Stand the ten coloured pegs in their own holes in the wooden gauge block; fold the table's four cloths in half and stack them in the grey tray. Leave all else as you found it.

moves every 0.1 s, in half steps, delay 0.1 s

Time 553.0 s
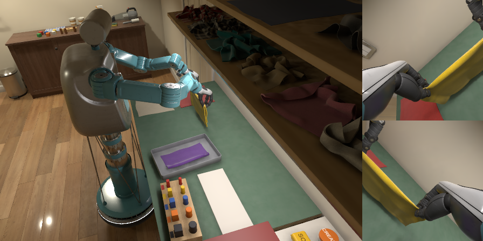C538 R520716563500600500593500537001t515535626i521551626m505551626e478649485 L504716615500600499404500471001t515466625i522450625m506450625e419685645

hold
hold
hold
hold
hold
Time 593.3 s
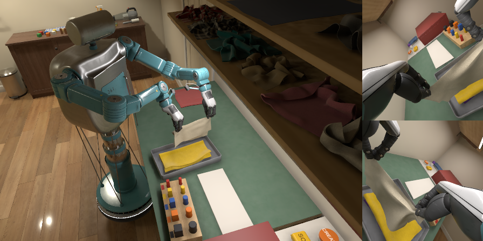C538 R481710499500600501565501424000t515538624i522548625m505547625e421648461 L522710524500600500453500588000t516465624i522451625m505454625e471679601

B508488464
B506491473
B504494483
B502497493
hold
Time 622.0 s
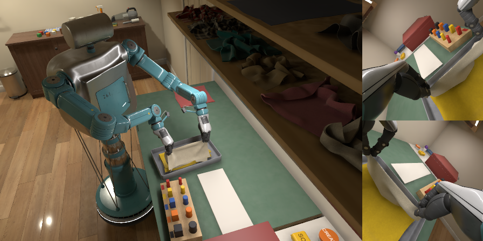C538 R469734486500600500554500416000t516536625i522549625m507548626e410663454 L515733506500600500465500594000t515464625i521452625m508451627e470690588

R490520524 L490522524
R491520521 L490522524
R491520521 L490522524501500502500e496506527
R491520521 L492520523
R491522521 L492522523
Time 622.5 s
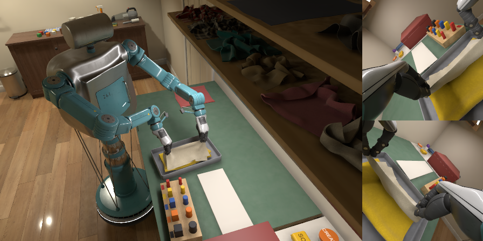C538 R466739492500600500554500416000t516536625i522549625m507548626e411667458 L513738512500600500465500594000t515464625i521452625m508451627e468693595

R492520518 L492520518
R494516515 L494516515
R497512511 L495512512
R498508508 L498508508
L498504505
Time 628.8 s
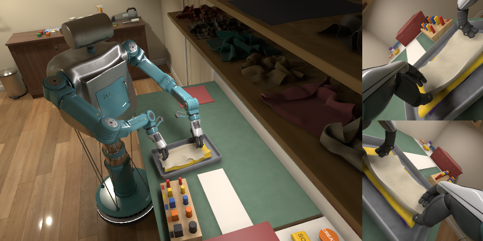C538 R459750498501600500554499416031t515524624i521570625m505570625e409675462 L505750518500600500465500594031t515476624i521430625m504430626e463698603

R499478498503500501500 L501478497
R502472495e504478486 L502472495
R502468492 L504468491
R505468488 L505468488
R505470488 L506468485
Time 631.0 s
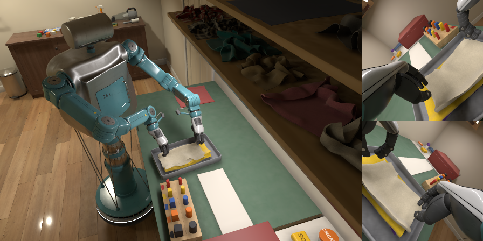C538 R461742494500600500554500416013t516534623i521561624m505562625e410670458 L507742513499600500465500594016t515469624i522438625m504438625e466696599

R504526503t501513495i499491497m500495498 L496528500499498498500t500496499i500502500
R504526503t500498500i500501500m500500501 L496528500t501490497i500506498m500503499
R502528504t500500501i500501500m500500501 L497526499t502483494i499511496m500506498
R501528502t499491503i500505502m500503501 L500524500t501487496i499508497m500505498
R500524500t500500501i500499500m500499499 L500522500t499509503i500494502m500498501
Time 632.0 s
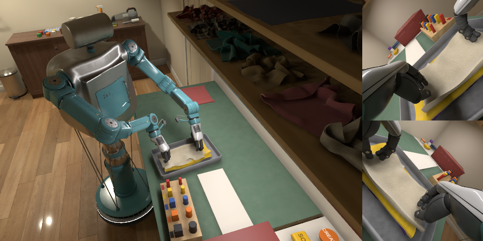C538 R462754495500600500554500416012t515534625i521560625m504561626e409676462 L506753513500600500464500593012t515467624i521439626m504439625e462699598

L500500500
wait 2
Rt500499500 L501500497
R501500497
R503500494 L502500495
R505500493 L503500494
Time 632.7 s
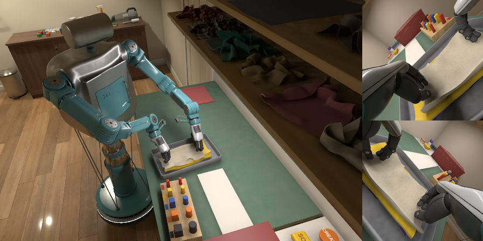C538 R462754495500600500554500416013t515533624i521560625m504561626e409676462 L506753513500600500464500593013t515467624i522439626m504439625e462699597

R505500493t501499500 L505500493500502500500
R502500492 L505500493
R502500495 L503498494
R503500496 L502498495
Rt500501500
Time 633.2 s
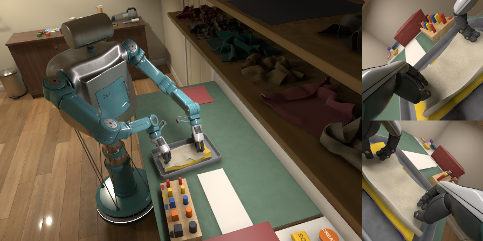C538 R463754493500600500554500416014t516532624i521560625m504561626e409676462 L507753511500600500465500594013t515467624i522439626m504439625e463698595

hold
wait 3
R499502498 L500502500
R501504497 L500504500501500502500
R500504496 L501504497
R502504495t499500500 L502502495
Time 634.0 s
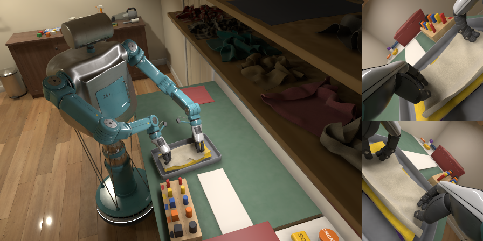C538 R463754493500600500554500416013t516533624i521560625m504561626e408676462 L507754511500600500465500594013t515467624i522439626m504439625e463698595

R501502493 L501500493
R502502492i501501500 L502500492
R502500492 L503500494
R504500491 L503500494
R503500494t500501500m500501500e504492498 L503498494
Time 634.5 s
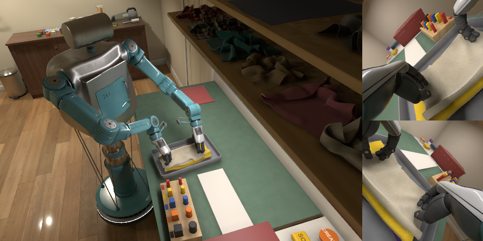C538 R464754491500600500554500416013t515532625i522560625m504561625e408676461 L507754509499600500465499594013t515467624i522439626m504439625e463697593

R503500496i500502501 L502500495
hold
R500502500
Ri499501500 L500500500
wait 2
R501502497 L501500497
hold
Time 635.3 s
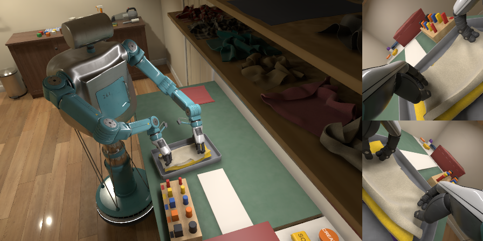C538 R464754490500600500554500416013t515533625i521561626m504561625e409675461 L508754508499600500465500594013t515467624i522439626m504439625e463697592

R502500495t500501499m500499500 L502498495
R503500494 L503498494499498498500
Ri501500500 L503498494
R503500496m500501500
Rt500499500 L502500499
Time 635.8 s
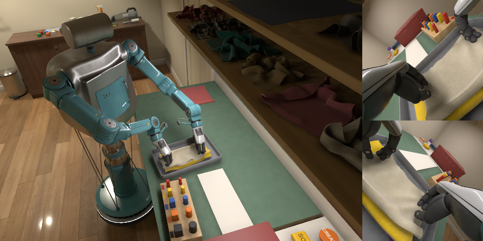C538 R465754489500600500554500416012t515534624i521561625m504560625e408674460 L508753507500600500464500593013t515467624i522439626m504439625e463697591

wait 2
Rt500500501m499501501
hold
R500496500t500496501i500505500m500506501 L499496498t500503500i500496500m500496500
R500490500t500495500m500506500 L500490500
R500482500m500506500 L500482500
R499474503t500499500i500501500m500502500 L500476500500502500500
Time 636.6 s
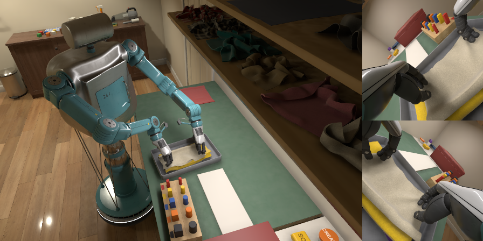C538 R465753489500600500554500416019t515530625i521564625m504564626e408674460 L508753507500600500464500593018t515469624i522437626m504436625e464697591

R501464502i500499500m500499500 L502466504t500501500
R500456500 L507458505
R498452501m500498500 L510452506
R499450503e508470489 L510450506
R502450504e509468491 L511450508
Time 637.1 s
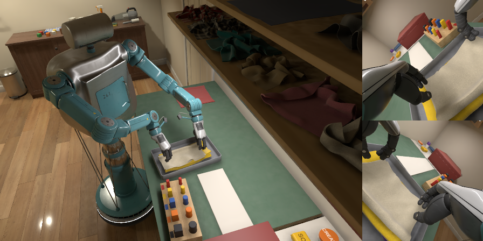C538 R465743489500600500554500416021t515529625i521564625m504565625e409670457 L509743508500600500465500594020t515471624i522436626m504435625e466695593

R502450504e507472492 L513450507
R499454503e504476491 L512454505
R501462502 L510462506
R501470502 L507468505
R501478502 L505478504
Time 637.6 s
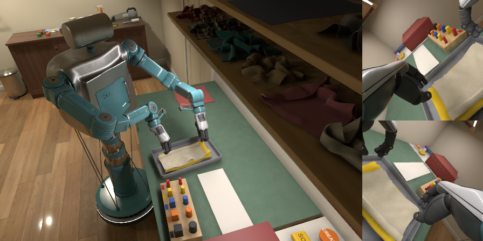C538 R465731490500600500554500416020t515529625i521564625m504564625e410663454 L512731509500600500465500594020t515471624i522436626m504435625e470691594

R500486500 L503486501
R500494500
hold
hold
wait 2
B500501502
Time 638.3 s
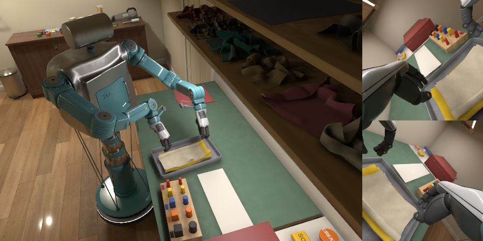C538 R465728490500600500554500416020t515529625i521564625m504564625e410661454 L513728510500600500465500594020t515471624i522436626m504435625e471690595

B499502509
L501500502 B499504519
B498507528
B498510537
B497512546
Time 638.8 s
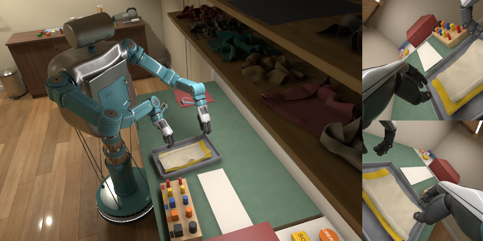C538 R469728499500600500559500419020t515529625i521564625m504564625e416661458 L516728521500600500459500591020t515471624i522436626m504435625e469690601

B497513554
B496515561
B495516567
B495518571
B495519575
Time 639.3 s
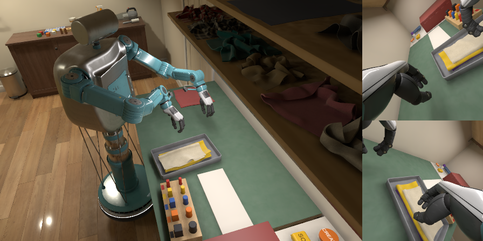C538 R481728530500600500576500435020t515529625i521564625m504564625e437661477 L522728563500600500440500580020t515471624i522436626m504435625e459690629

B495519578
B494519580
B494519580
B494519579
B495519576
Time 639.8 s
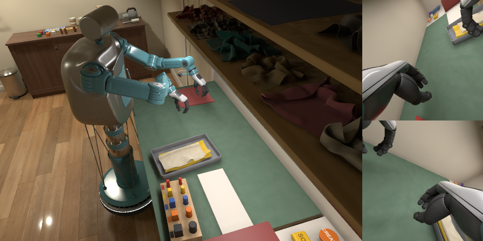C538 R485728575500600500592500460020t515529625i521564625m504564625e459661511 L514728618500600500419500558020t515471624i522436626m504435625e435690662

B495518573
B495517569
B496516564
B497514557
B497512549
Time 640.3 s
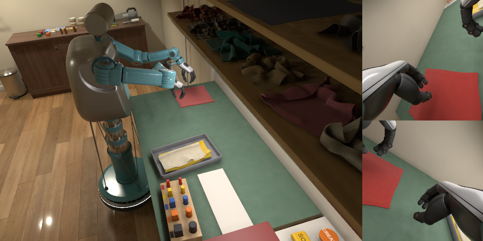C538 R478728614500600500599500486020t515529625i521564625m504564625e469661546 L494728663500600500406501535020t515471624i522436626m504435625e405690685

B497510541
B498508533
B499506524
B499503514
hold
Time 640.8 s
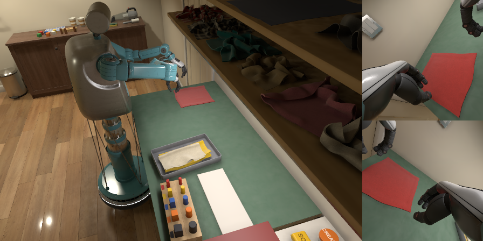C538 R470728632500600500600500499020t515529625i521564625m504564625e471661565 L480728683500600500403500522020t515471624i522436626m504435625e387690694

hold
hold
hold
hold
hold
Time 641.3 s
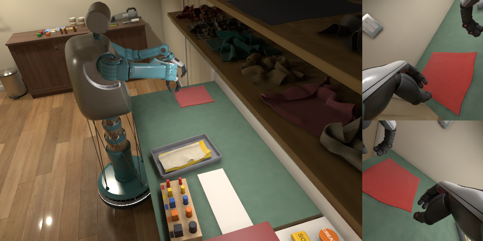C538 R470728632500600500600500499020t515529625i521564625m504564625e471661566 L480728683500600500402500522020t515471624i522436626m504435625e386690694

R507500501500498500500i500501500m500501500 L500500500500496500500t500501500i500499500m500499500
R514502501500494500500t500494500i500506500m500506500 L503502501500492500500t500507500i500493500m500493500
R524502503500490500500t500488500i500512500m500512500 L504504503500488500500t500512500i500488500m500488500
R533502502500488500500t500487500i500513500m500513500 L505504504500486500500t500513500i500487500m500487500
R541504505500484500500 L506504503500480500500m500492500
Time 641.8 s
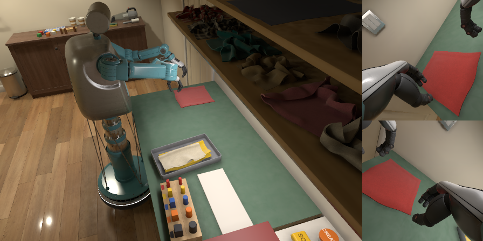C538 R474728632500600500600500504037t515521625i522573625m504573626e472661565 L480728683500600500401500516038t515479624i522426626m504426625e386691693

R547504506500480500500 L506504503500476500500
R552504508500480500500 L508504502500476500500
R550504509502480499500e508486485 L508504502500476500500
R549504510502480499500 L507506501500474500500
R549504510500480500500 L507506501500474500500
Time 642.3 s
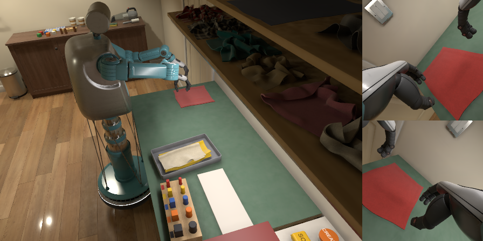C538 R486729634500600500598500521049t515515625i522579625m504579626e474658560 L482729684500600500400500494050t515485624i522421626m504421625e387692690

R543504508500482500500 L507504501500478500500
R536502508502486499500 L507502501500482500500
R526502506502490499500 L504502500500486500500
R519502506500492500500 L504502498501490502500
L502502499
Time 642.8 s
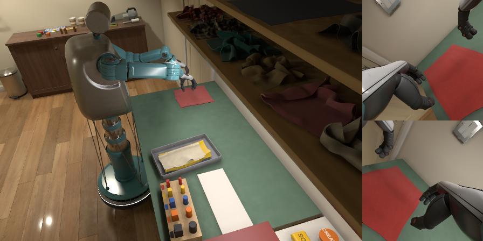C538 R496730636500600500594500534049t515515625i522579625m504579626e474657558 L484730684500600499403500477050t515485624i522421626m504421625e388694687

hold
hold
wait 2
R505506502 L504506500
R510512501 L508512502
R513518502 L514518504
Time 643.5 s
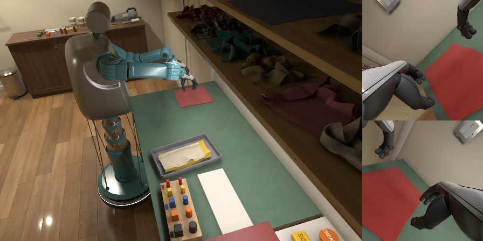C538 R497731637500600500594500535049t515515625i522579625m504579626e474657559 L484731684499600500403499476050t515485624i522421626m504421625e389694686

R516524505 L518522504502500499500
R522530506 L523528505
R526534506502502499500 L526536506
R528538505 L527540508
R529538507e489518522 L528538505499500498500
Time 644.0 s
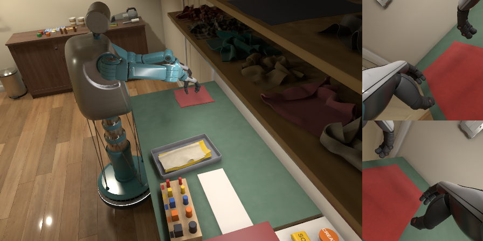C538 R502738638500600500594500535049t515515625i522579625m504579626e473662561 L489737685500600500403500476050t515485624i522421626m504421625e393693683

R527538508500502500500 L529536507
R526538506 L526538506
R520540503 L521540505
R513542502 L511542503
R505538502 L505538502
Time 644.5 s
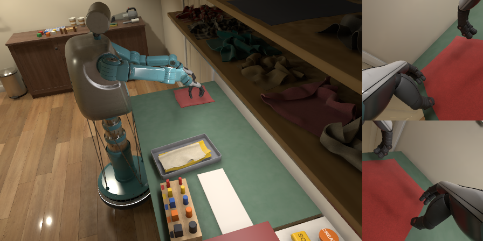C538 R508748639500600500594500534049t515515625i522579625m504579626e468668567 L496748687500600500403500476050t515485624i522421626m504421625e401690678

R501534502 L503534501
R500526500 L500526500
R500518500 L500518500
R500510500 L500510500
R500504500
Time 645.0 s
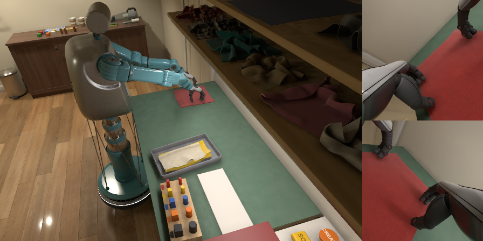C538 R509756640500600500594500534049t515515625i522579625m504579626e465673570 L497756687500600500403500476050t515485624i522421626m504421625e404689675

hold
hold
R500502500 L500502500
R500504500 L500506500
R500506500 L500506500
R500506500 L500506500
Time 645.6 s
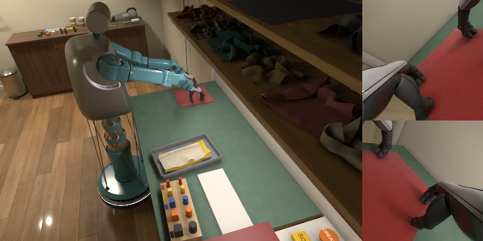C538 R509757639500600500594500534049t515515625i522579625m504579626e464673570 L497757687500600500403500476050t515485624i522421626m504421625e404688674

hold
R500502500
hold
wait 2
R500504500t500499500 L500504500
Rm501500500
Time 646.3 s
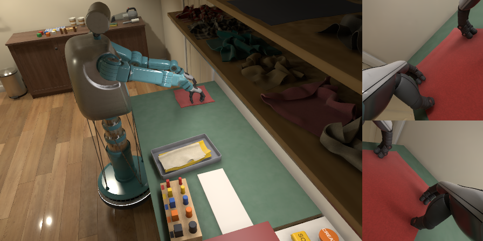C538 R509758639500600500594500534049t515515625i522579625m504579625e464674571 L497757687500600500403500476050t515485624i522421626m504421625e404688674

R500504500t501499499 L500504500
hold
Ri499500500m500501500
Li499500500
hold
Lm500499501
hold
Rt501500501 Lt501500501
hold
Rt500505500i500495500m500495500 Lt501495500i500505500m500505500
R500504500t500505500
Ri500495500m500495500 Li500505500m500506500
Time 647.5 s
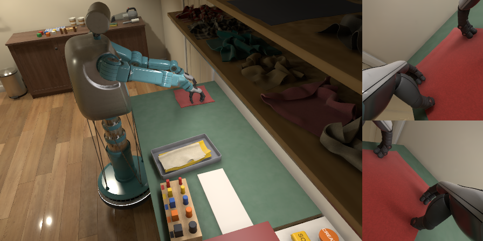C538 R509758639500600500594500534049t515515624i521578625m504579625e463674571 L497758687501600500403501476049t515485625i521422626m504422626e405688674

Rt500505500i500495500m500495500 Lt500495500i500506500m500506500
Ri500495500m500495500 Li500506500m500506500
Rt500505500i500495500m500495500 Lt500495500i500506500m500506500
Rt500505500i500495500m500495500 Lt500495500i500506500m500506500
Rt500505500i500495500m500495500 Lt500495500i500507500m500506500
